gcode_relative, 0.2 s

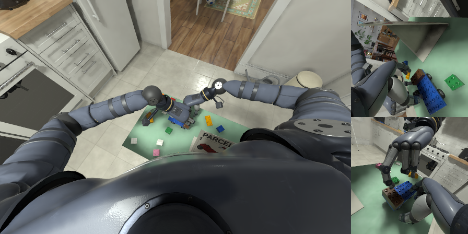R 352 -132 55, -26 27 -93, 24 95 20, 49, tips 15 1 124, 14 86 126, 6 44 74, -10 40 66, -21 39 60. L 319 -96 105, 25 -26 -93, 71 70 -1, 74, tips 15 -3 124, 23 -92 126, 7 -91 125, -10 -41 65, -21 -39 59. Base. Head -13 67. Camera 107 -14 654, 38 -8 -92, -22 -98 0

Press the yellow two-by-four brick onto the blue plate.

T1 G91 G1 X-6.8 Y-7.9 Z17.9 A0.0 B0.0 C0.0 S50.6
T1 M100 (index) 0.4 6.0 -0.5
T2 G91 G1 X15.6 Y37.7 Z-2.5 A0.4 B0.3 C-7.8 S78.0
